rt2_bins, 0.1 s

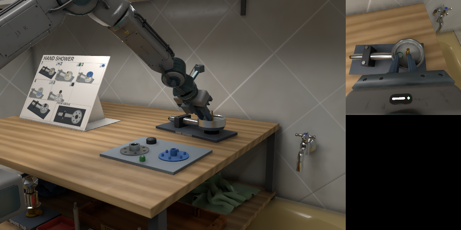R 759 -271 71, 69 -11 -72, -15 -99 1, 21. Base. Camera -235 -765 329, 83 52 -22, 53 -85 -2

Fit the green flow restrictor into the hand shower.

0 125 132 128 129 129 130 199 128 128 128
